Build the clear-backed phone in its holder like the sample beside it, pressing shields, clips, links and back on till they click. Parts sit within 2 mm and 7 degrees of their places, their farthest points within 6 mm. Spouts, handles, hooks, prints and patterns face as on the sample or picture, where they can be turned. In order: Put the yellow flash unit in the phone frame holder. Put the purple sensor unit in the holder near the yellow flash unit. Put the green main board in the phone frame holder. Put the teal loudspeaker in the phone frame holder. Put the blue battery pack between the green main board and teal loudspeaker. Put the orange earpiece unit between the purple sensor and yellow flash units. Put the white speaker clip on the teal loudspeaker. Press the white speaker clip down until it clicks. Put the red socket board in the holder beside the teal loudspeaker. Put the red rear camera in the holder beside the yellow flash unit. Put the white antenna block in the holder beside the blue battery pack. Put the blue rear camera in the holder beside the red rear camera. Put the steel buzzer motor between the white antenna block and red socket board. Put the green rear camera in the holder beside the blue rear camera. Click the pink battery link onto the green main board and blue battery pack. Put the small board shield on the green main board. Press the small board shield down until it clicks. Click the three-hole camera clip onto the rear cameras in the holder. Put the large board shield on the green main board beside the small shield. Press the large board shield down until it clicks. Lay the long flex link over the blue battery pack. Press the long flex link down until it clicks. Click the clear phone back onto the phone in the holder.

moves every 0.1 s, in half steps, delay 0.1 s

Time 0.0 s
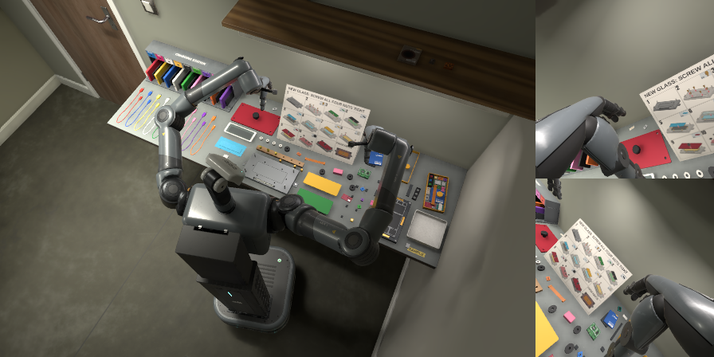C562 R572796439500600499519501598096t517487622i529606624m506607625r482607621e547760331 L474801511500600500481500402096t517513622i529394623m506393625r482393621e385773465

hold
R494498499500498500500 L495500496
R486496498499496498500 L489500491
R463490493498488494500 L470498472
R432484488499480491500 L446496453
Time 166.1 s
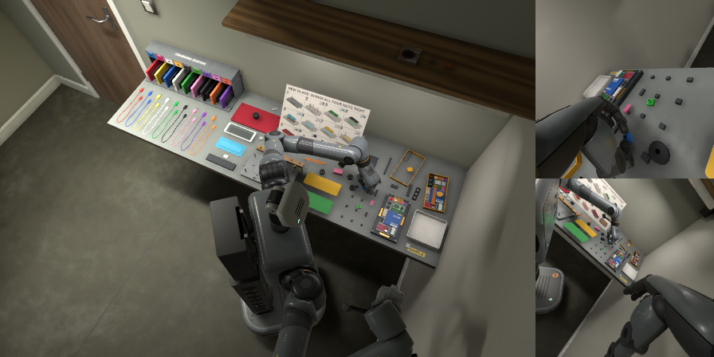C562 R560782290500597475550521584096t517487622i529606623m506607625r482607621e487772239 L581869432500600499437500578003t517468608i525443609m506456566r487459559e483835474

L547486463500466500500
L549496462500464500500
L550500464502464499500
L551500461502464499500
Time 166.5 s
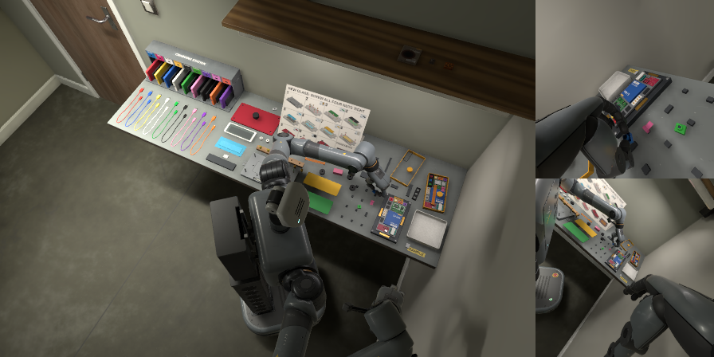C562 R560782290500597475550521584096t517487622i529606623m506607625r482607621e487772239 L591865425499600499420500561003t517468608i525443609m506456566r487458558e493837472

L549502462500466497500
L544510466499468498500
L536518471500474500500
L524518482502484499500
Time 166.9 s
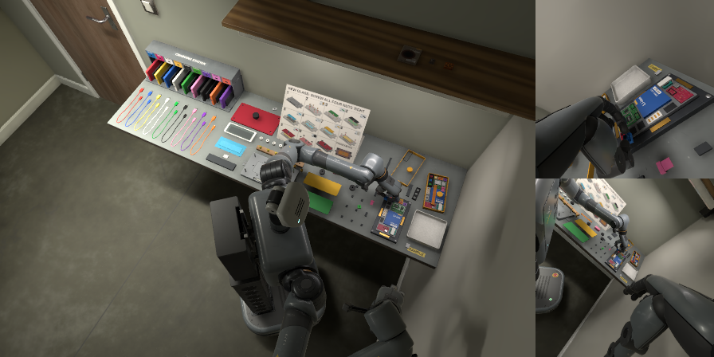C562 R560782290500597475550521584096t517487622i529606623m506607625r482607621e487772239 L602866417499600500408500538003t517468608i525443609m506456566r487458558e503842466

L511514492502492499500
L502508496500496500500
hold
hold
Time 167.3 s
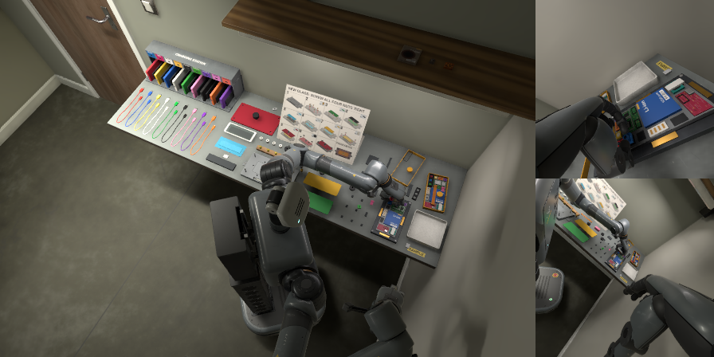C562 R560782290500597475550521584096t517487622i529606623m506607625r482607621e487772239 L605869414499600500405499530003t517468608i525443609m506456566r487458558e506845463

hold
L501504502499502498500
L501506502497502500500
L498508501
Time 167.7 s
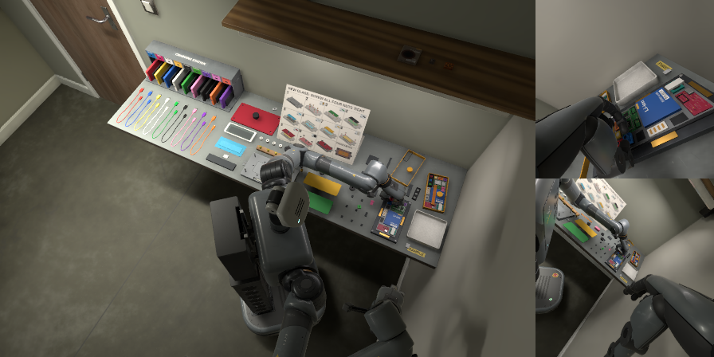C562 R560782290500597475550521584096t517487622i529606623m506607625r482607621e487772239 L605869414500600500405500531003t517468608i525443609m506456566r487458558e506845463

L500508500
L500506500
L500506500
hold
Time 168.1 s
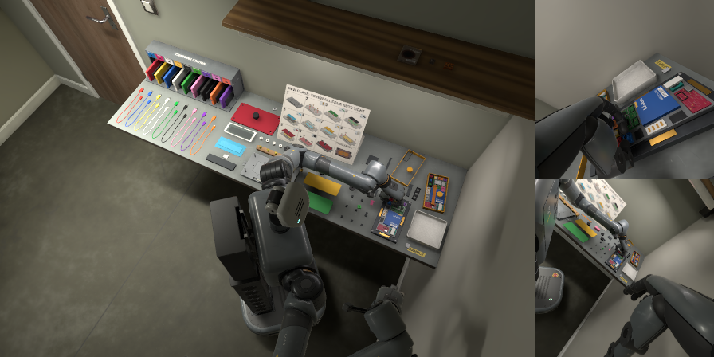C562 R560782290500597475550521584096t517487622i529606623m506607625r482607621e487772239 L605871414499600499405500531003t517468608i525443609m506456566r487458558e505845463

hold
Lt500498499i500502499
Lt500501500i500501500
Li500499500
Lt500502500i500498500
Lt500503500i500497500
Li500497500
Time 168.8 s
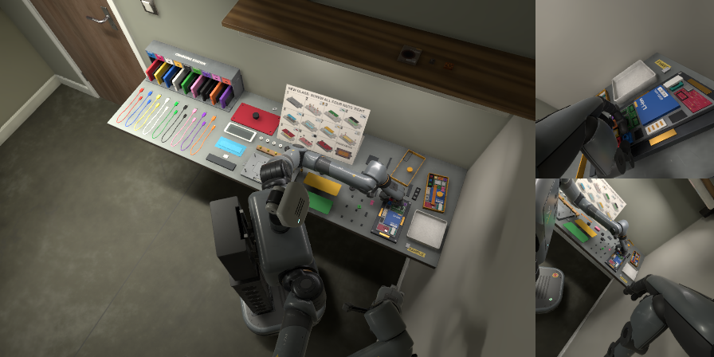C562 R560782290500597475550521584096t517487622i529606623m506607625r482607621e487772239 L605871414499600499405500531004t517470607i525442609m506456566r487458558e505845463

Lt500501500i500497500
Lt500499500i500497501
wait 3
L501498502t500505501i501491501m500500503r500501502
L500494503t500507501i501488500m500500505r500501505
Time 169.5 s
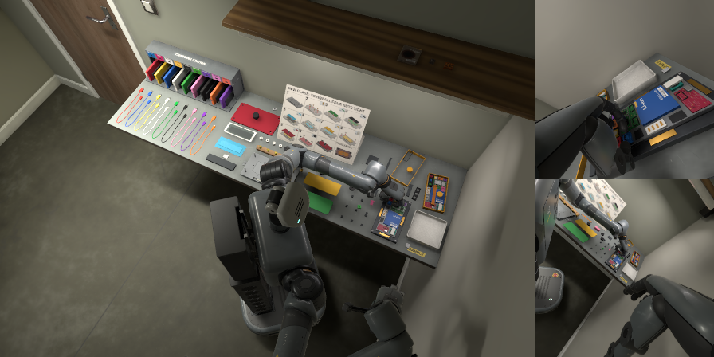C562 R560782290500597475550521584096t517487622i529606623m506607625r482607621e487772239 L605871414499600499405500531007t517470607i525439609m506456566r487458558e505845463

L493484507m500500506r500501505
L486474515t500502500i500498500m500500505r500501505
L472466530i500502500m500500504r500501504
L459462542500502500500t500500499
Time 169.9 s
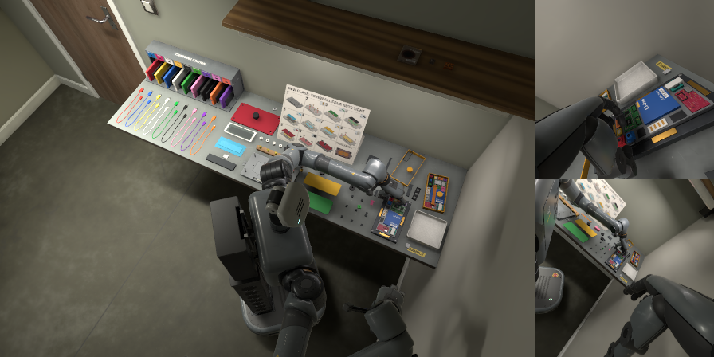C562 R561782290500597475550521584096t517487622i529606623m506607625r482607621e487772239 L604868416499600499405500531018t517477608i526428609m506456572r487459564e504844464

L446460554500508497500i500502500m500500502e438482530
L434460563499512496500
L425462564501516494500
L421466565501518494500
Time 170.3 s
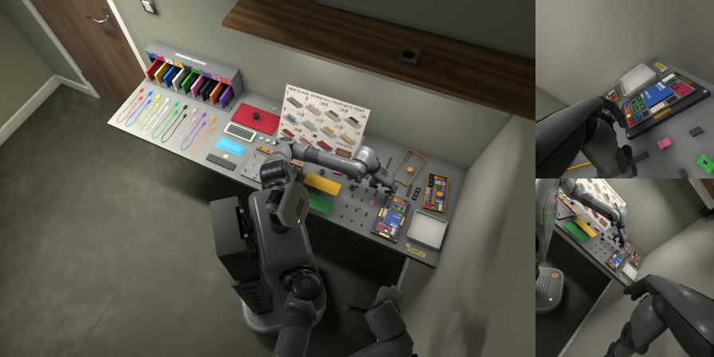C562 R561782290500597475550521584096t517487622i529606623m506607625r482607621e487772239 L593859427502600499407502536017t517477607i526431609m506456575r487460566e491840470

R500500500 L418468564500520493500
L417472563498518494500e399488494
L416474561499516496500e407498481
L414476562501516494500e414504471
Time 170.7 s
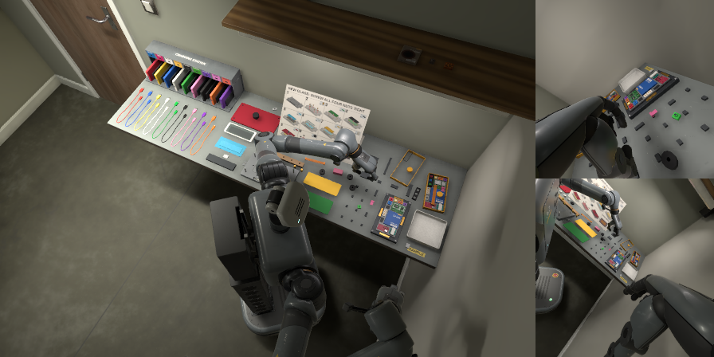C562 R560782290500597475550521584096t517487622i529606623m506607625r482607621e487772239 L575852440507600498412508548017t517477607i526431609m506456575r487460566e469835473

L414478562501516494500
L413480561499514496500
L412482559499510496500
L410484560502508496500
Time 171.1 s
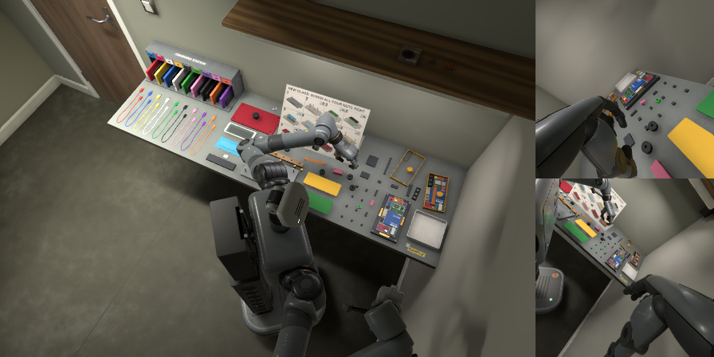C562 R560782290500597475550521584096t517487622i529606623m506607625r482607621e487772239 L557847453512599497419512557017t517477607i526431609m506456575r487460566e452836465

L407484560502506496500
L407484560500506497500
L409488559500504497500
L409490559502500496500
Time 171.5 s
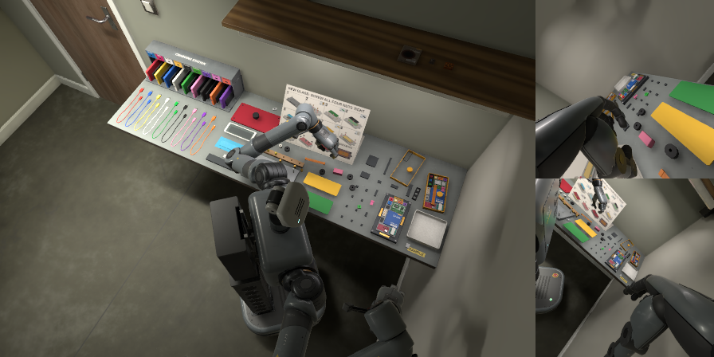C562 R560782290500597475550521584096t517487622i529606623m506607625r482607621e487772239 L538843465517599497423515562017t517477607i526431609m506456575r487460566e440839454

L408490557502498496500
L408490557502496496500
L408492557505492496500
L407494560505490496500
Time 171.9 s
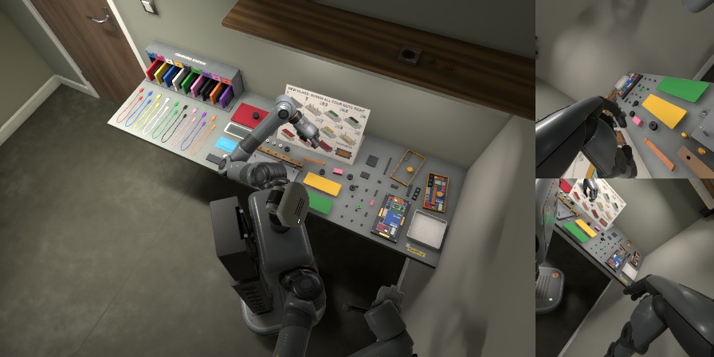C562 R560782290500597475550521584096t517487622i529606623m506607625r482607621e487772239 L518841477521598500423517561017t517477607i526431609m506456575r487460566e433839445

L409496559505488496500e464478471
L410498560505486496500e457466472
L411500562508482497500e468474476
L413502563508480497500
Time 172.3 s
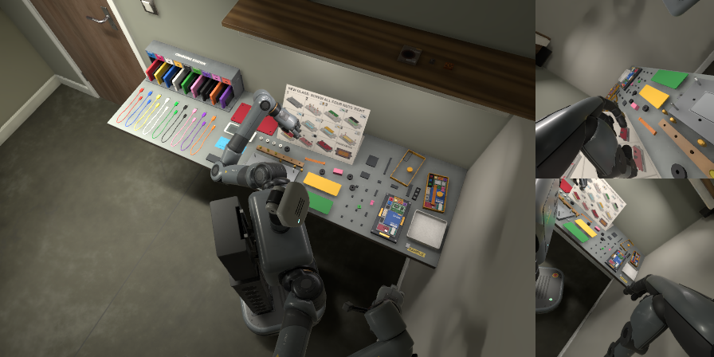C562 R561782290500597475550521584096t517487622i529606623m506607625r482607621e487772239 L499839490524597506418517555017t517477607i526431609m506456575r487460566e426836439

L417504565509480499500
L419506569510478500500
L426512571510474500500
L431516575510472500500
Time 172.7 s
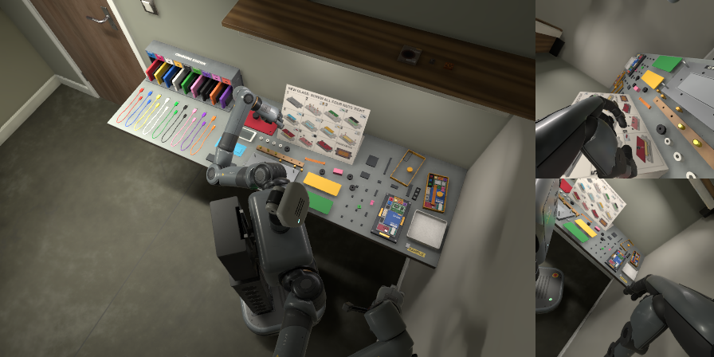C562 R561782290500597475550521584096t517487622i529606623m506607625r482607621e487772239 L481840504524596516411516543017t517477607i526431609m506456575r487460566e423834436

L441522582510472500500
L452530587511470502500
L470540591512468503500
L487546591514466502500
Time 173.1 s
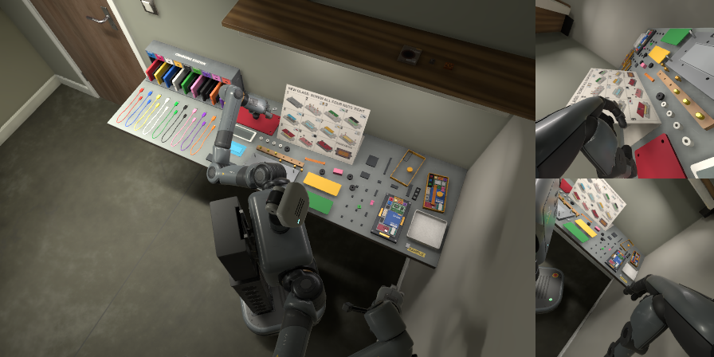C562 R560782290500597475550521584096t517487622i529606623m506607625r482607621e487772239 L467845522520594527404513524017t517477607i526431609m506456575r487460566e424834438

L507552589514466502500
L525558583514466505500
L542562575512468506500
L553564566511474505500
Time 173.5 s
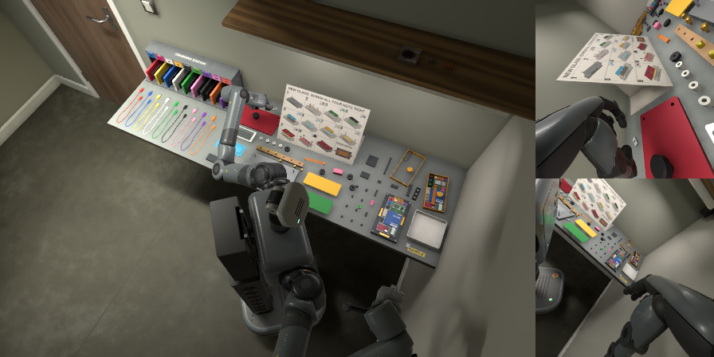C562 R560782290500597475550521584096t517487622i529606623m506607625r482607621e487773239 L467856541510592538401510501017t517477607i526431609m506456575r487460566e429837442

L555558552507484503500
L551552542504490502500
L540542528503496500500
L528532514
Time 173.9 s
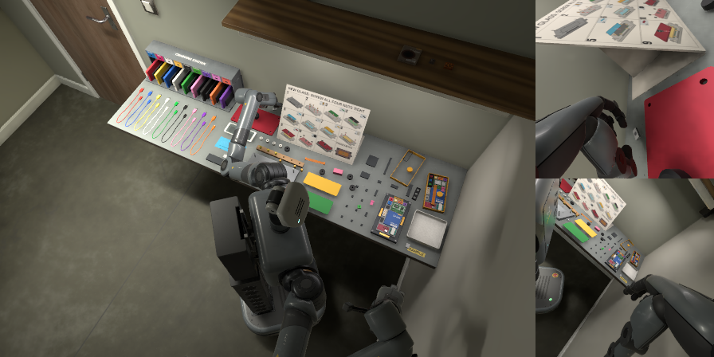C562 R561782290500597475550521584096t517487622i529606623m506607625r482607621e487773239 L476868553502590543401508488017t517477607i526431609m506456575r487460566e436841448

L515520507
L506510501
hold
hold
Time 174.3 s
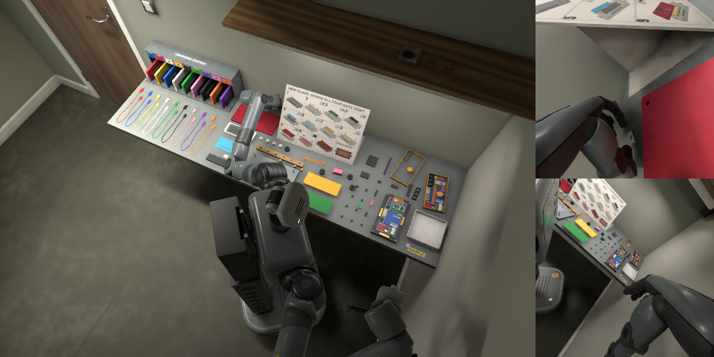C562 R560782290500597475550521584096t517487622i529606623m506607625r482607621e487772239 L480873555502590543401508488017t517477607i526431609m506456575r487460566e439843449

hold
L503504500
L503508500
L502508499
L502508499
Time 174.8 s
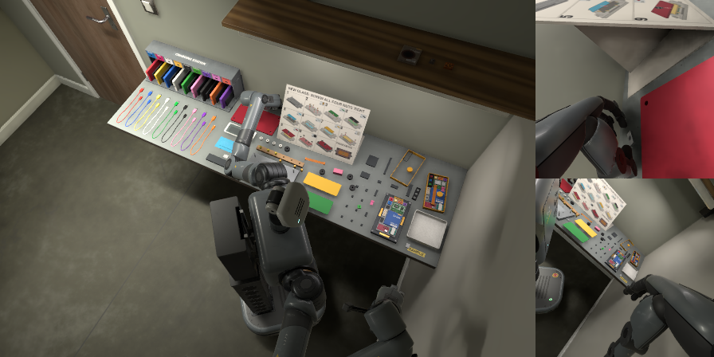C562 R560782290500597475550521584096t517487622i529606623m506607625r482607621e487772239 L480874555502590544401508488017t517477607i526431609m506456575r487460566e439843449

L500506500
L499504498
hold
hold
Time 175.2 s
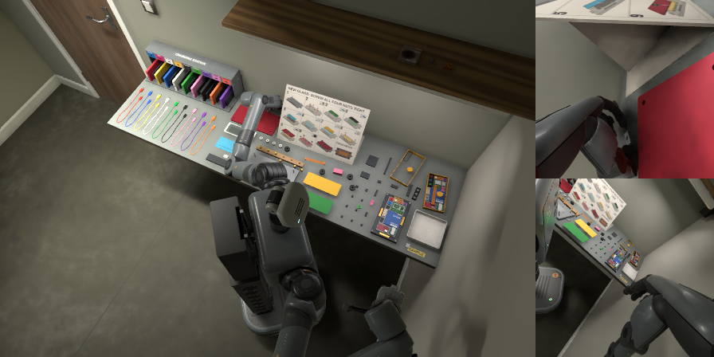C562 R561782290500597475550521584096t517487622i529606623m506607625r482607621e487772239 L480876555502590543401508488017t517477607i526431609m506456575r487460566e439844448

L500500500
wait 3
Lt500496500i499505500
hold
Lt500496500i499505500
Li499505500
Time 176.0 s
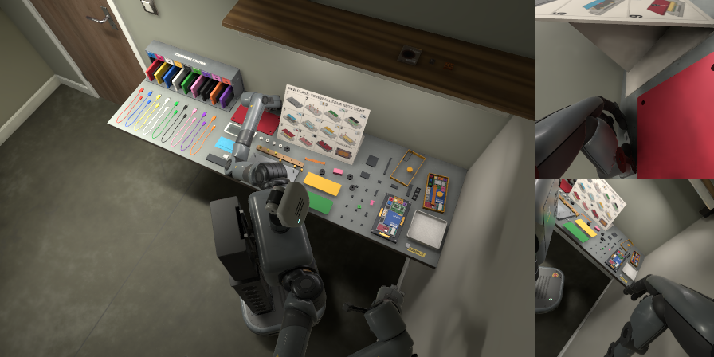C562 R560782290500597475550521584096t517487622i529606623m506607625r482607621e487772239 L480876555502590543401508488012t517474607i526435609m506456575r487460566e439844448

Lt500498500i499505500
Lt500498500i500505500
Lt500501500i500501499
Lt501498499i500502498m500500498r500500499
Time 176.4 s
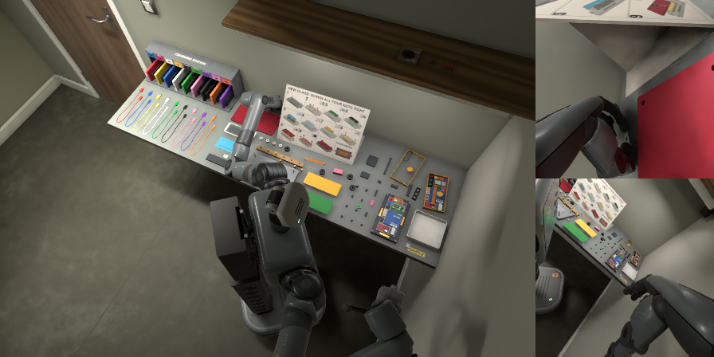C562 R560782290500597475550521584096t517487622i529606623m506607625r482607621e487772239 L480876555502590544401508488008t517472608i525440610m506456575r487460566e439844448

Lt501497498i500503498m500500497r500500497
hold
Lt500498499i500503499m500500497r500500497
Lm500500497r500500497
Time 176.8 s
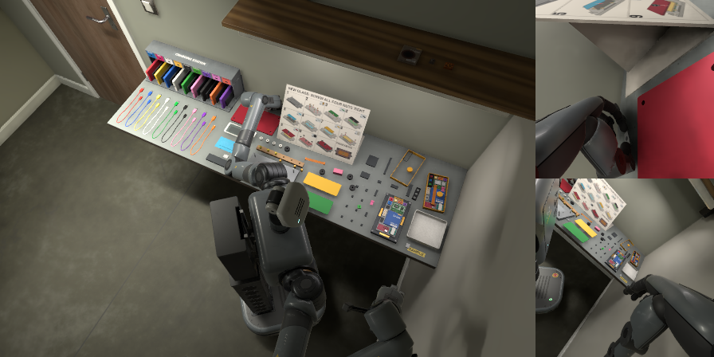C562 R560782290500597475550521584096t517487622i529606623m506607625r482607621e487772239 L480876555502590543401508488008t517472608i525439609m506456572r487460564e439844448

Lm500500497r500499498
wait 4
L501502502
hold
hold
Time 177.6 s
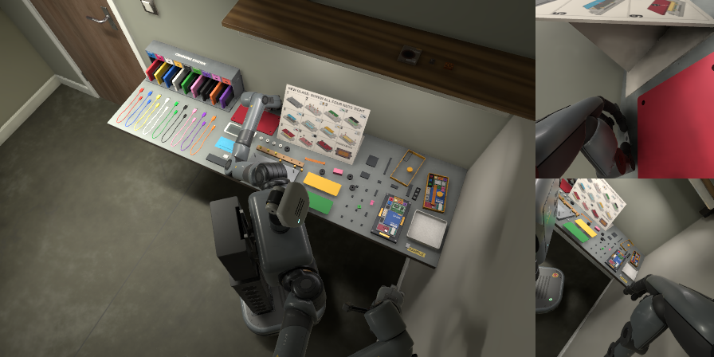C562 R560782290500597475550521584096t517487622i529606623m506607625r482607621e487772239 L480876555502590544401508488008t517472608i525439609m506456569r487459561e439844448

hold
L500498500
L498494501
L493484497
L486472491
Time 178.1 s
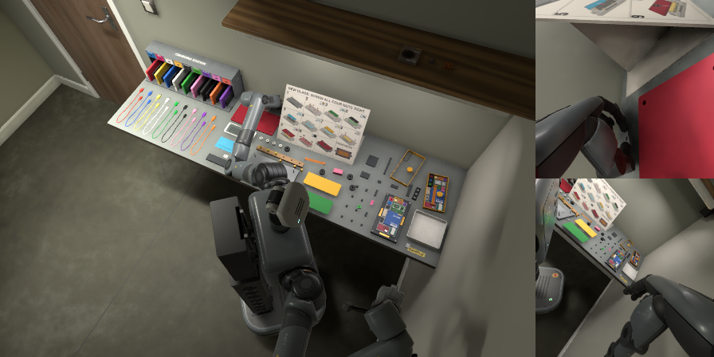C562 R561782290500597475550521584096t517487622i529606623m506607625r482607621e487772239 L480875555502590543401508488008t517472608i525439609m506456569r487459561e439843448

L473458480500502500500
L460446469500506500500
L454436454500514497500
L456432443500524497500
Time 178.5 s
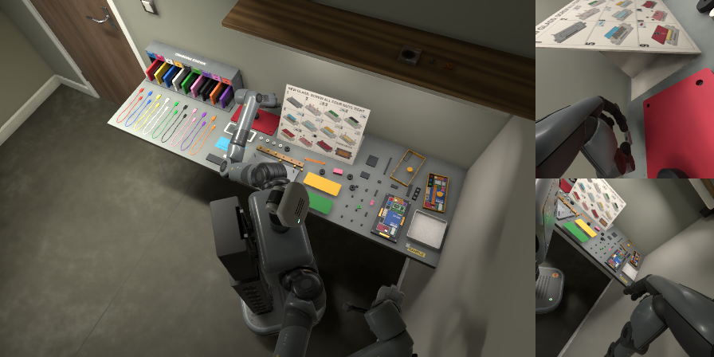C562 R561782290500597475550521584096t517487622i529606623m506607625r482607621e487772239 L474865550503590544401508491008t517472608i525439609m506456569r487459561e435841446

L464432430500532497500
L475436422501538494500t501498499
L494444413501540494500t501497499i500504499m500500499r500500499
L512454407499542496500t501496498i500505498m500500498r500499498
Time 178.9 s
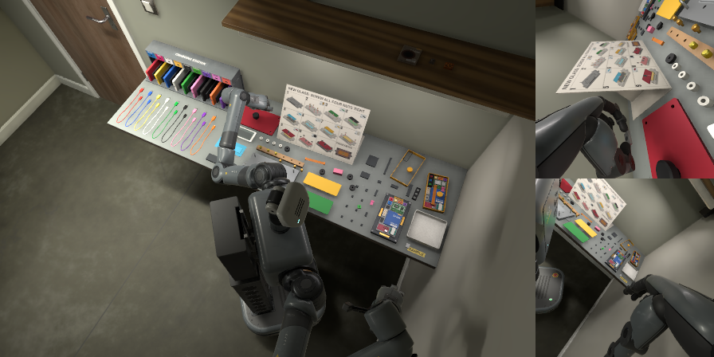C562 R560782290500597475550521584096t517487622i529606623m506607625r482607621e487772239 L467851534517589543402511515008t517472608i525439609m506456569r487459561e427838439

L529466407496540495500m500500498
L543476409496540495500m500500498r500499498
L554486411498540497500
L561492414499540496500m500500499e500506483
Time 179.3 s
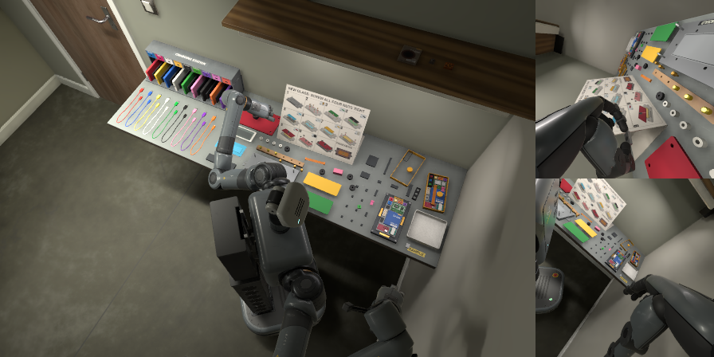C562 R560782290500597475550521584096t517487622i529606623m506607625r482607621e487772239 L475844514530588536410514542008t517472608i525439610m506456566r487458559e425838433

L567498419496538495500
L571502421496538495500
L575504423498538497500
L578508426498536497500
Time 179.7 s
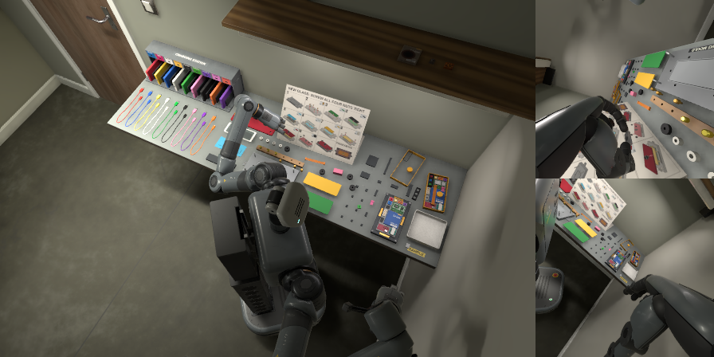C562 R560782290500597475550521584096t517487622i529606623m506607625r482607621e487772239 L489843497541587525426516565008t517472608i525439610m506456566r487458558e425840430

L577510429498534497500
L577512429499534498500
L578512431499534498500e511504519
L579512432499532498500e498484528
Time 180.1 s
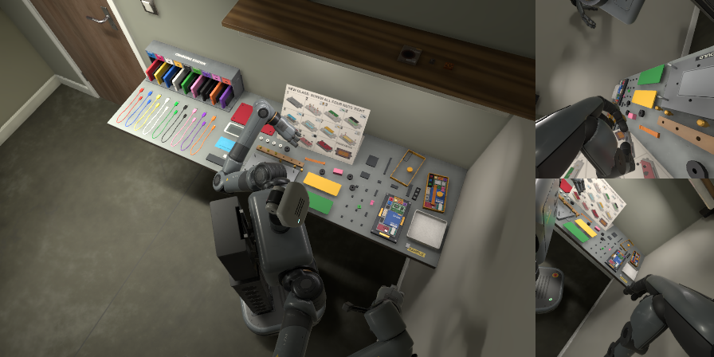C562 R560782290500597475550521584096t517487622i529606623m506607625r482607621e487772239 L506845481547587514445517582008t517472608i525439610m506456566r487458558e428843431

L579514432499530498500e500484534
L578516431500530500500e515496538
L579516432500530500500
L579516432500528500500
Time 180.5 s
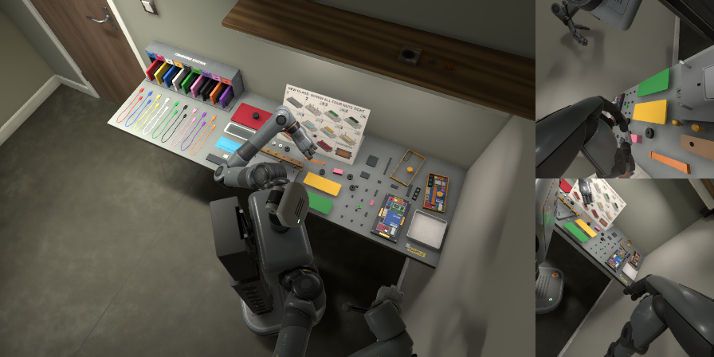C562 R560782290501597475550521584096t517487622i529606623m506607625r482607621e487772239 L524849466549587502465517592008t517472608i525439610m506456566r487458558e430841438

L579516432500526500500
L579516432503526500500
L578516431503526500500
L578516431503524500500
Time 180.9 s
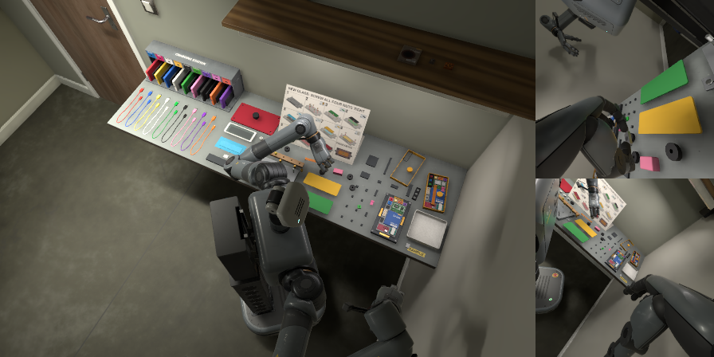C562 R560782290501597475550521584096t517487622i529606623m506607625r482607621e487772239 L541852451547588493485516598008t517472608i525439610m506456566r487458558e439843449

L578516431503524500500
L576516430503524500500
L576514428503522500500
L575514426504522499500
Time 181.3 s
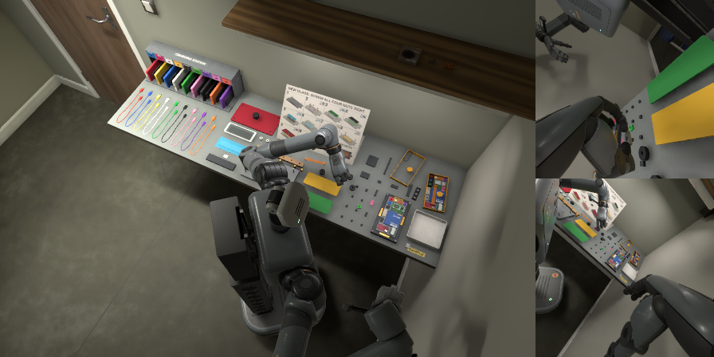C562 R560782290501597475550521584096t517487622i529606623m506607625r482607621e487772239 L558856435544589486503514599008t517472608i525439610m506456566r487458558e455843461

L575514426503522498500
L574516424503520498500
L572516423504520499500
L571516421504520499500
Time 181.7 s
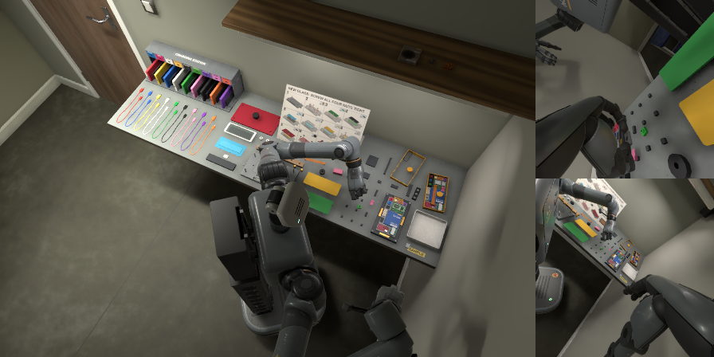C562 R560782290501597475550521584096t517487622i529606623m506607625r482607621e487772239 L573860419542589482519510598008t517472608i525439610m506456566r487458558e476844467

L568516421503518500500
L566518420502514499500
L557518429502510499500
L548520440
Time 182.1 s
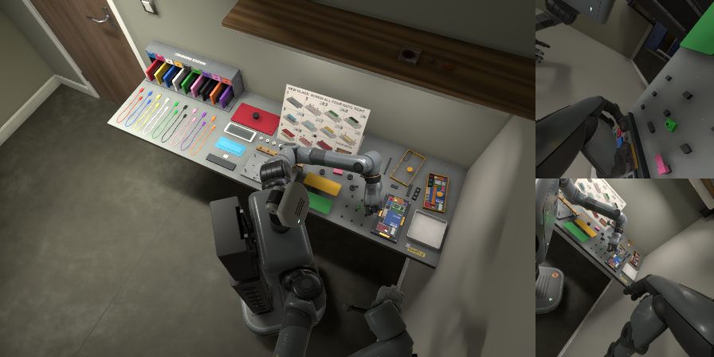C562 R561782290501597475550521584096t517487622i529606623m506607625r482607621e487772239 L587864402539590480531508595008t517472608i525439610m506456566r487458558e498845465

L535520457
L522520472
L509514486
L504508495t501498499i500504499m500500501r500500501
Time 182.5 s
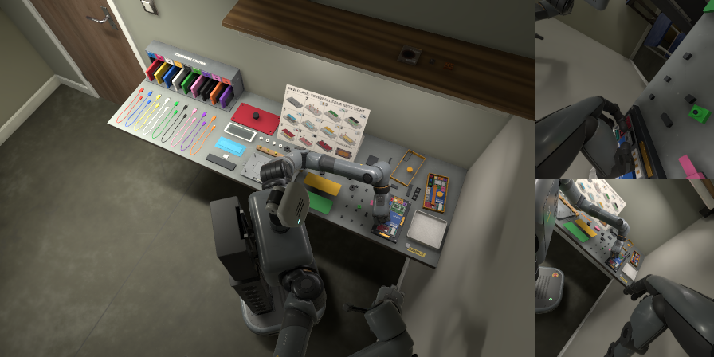C562 R561782290500597475550521584096t517487622i529606623m506607625r482607621e487772239 L594868393538590480532508594008t517472608i525439610m506456566r487458558e508847460

Lm500500502r500501502
Lt501497499
Lm500500502
hold
hold
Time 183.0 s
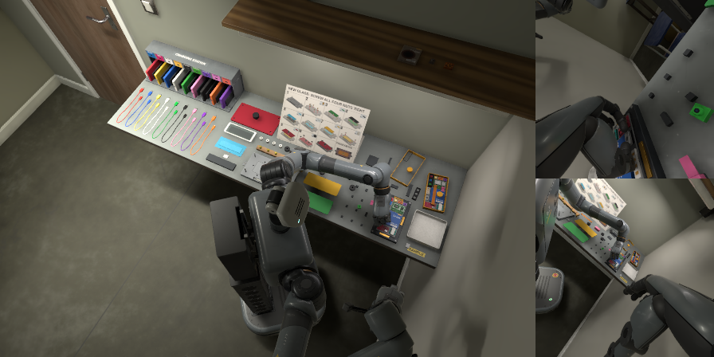C562 R561782290500597475550521584096t517487622i529606623m506607625r482607621e487772239 L594869393539590479532508594008t517472608i525440610m506456568r487459560e508847459

L498500501498504501500
L498502501498506504500
L499502498497508507500
L499502498499508506500
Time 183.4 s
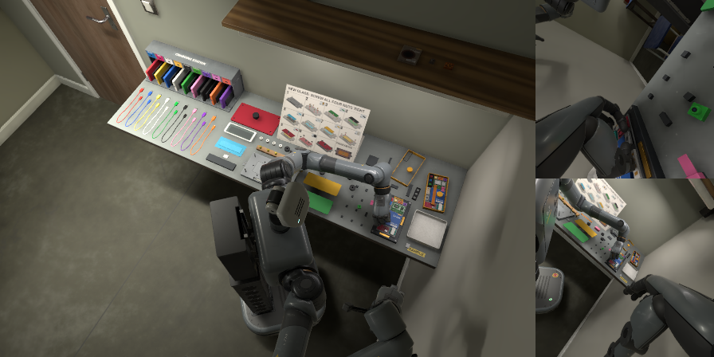C562 R560782290500597475550521584096t517487622i529606623m506607625r482607621e487772239 L594869393536590477535509593008t517472608i525440610m506456568r487459560e509847459

L500502500
L500506500
L500506500498500501500
hold
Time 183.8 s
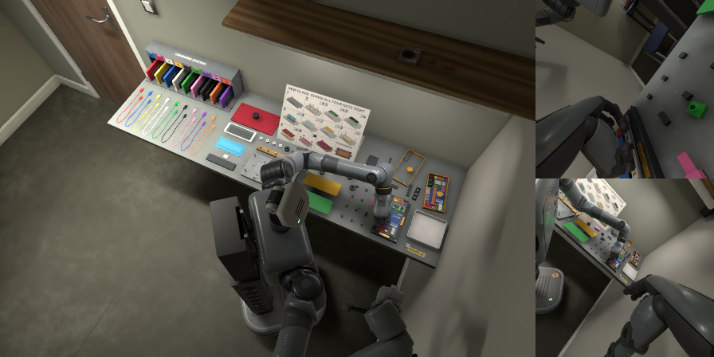C562 R560782290500597475550521584096t517487622i529606623m506607625r482607621e487772239 L594869393534591476537510592007t517472608i525440610m506456568r487459560e510846459

L500504500
hold
Li500505497
Lt501497499m500500499
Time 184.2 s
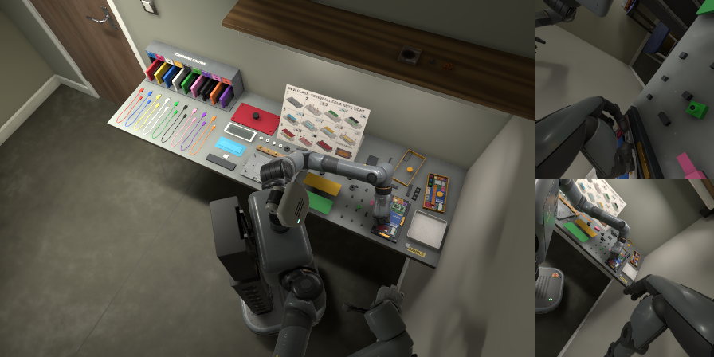C562 R560782290500597475550521584096t517487622i529606623m506607625r482607621e487772239 L594870393534591476537511592007t517471608i525439610m506456568r487459560e510846459

Li500504498
Lt500499500i500501500
Lt500501500i500499500m500500501
Lt500502500m500500501
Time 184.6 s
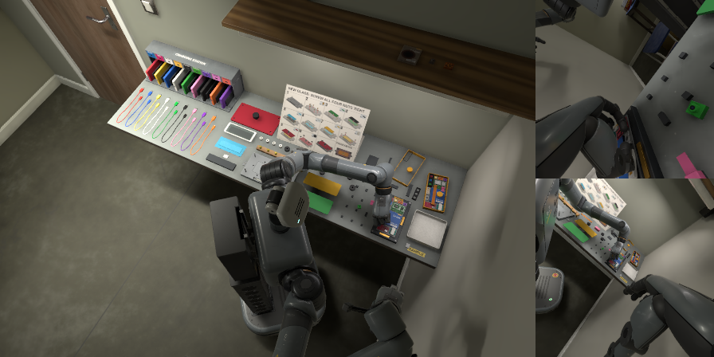C562 R560782290500597475550521584096t517487622i529606623m506607625r482607621e487772239 L594870393534591476537511592007t517471607i525439611m506456568r487459560e510846459

Lt500503501i500498500
Lt500504501i500497500
Lt500505501i500496500
hold
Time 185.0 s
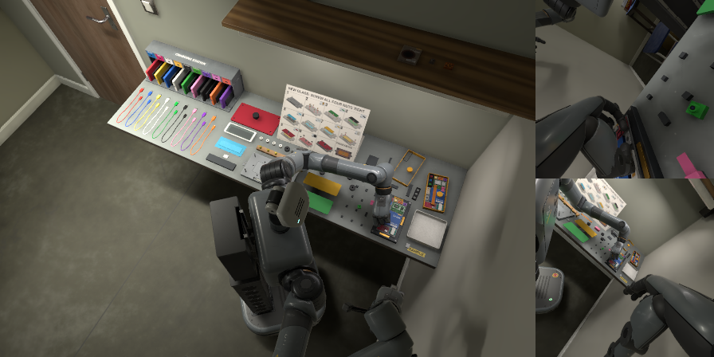C562 R560782290500597475550521584096t517487622i529606623m506607625r482607621e487772239 L594870393534591476537511592011t516473607i525437610m506456568r487459560e510847459

Lt501504501
hold
hold
hold
Lt502502501
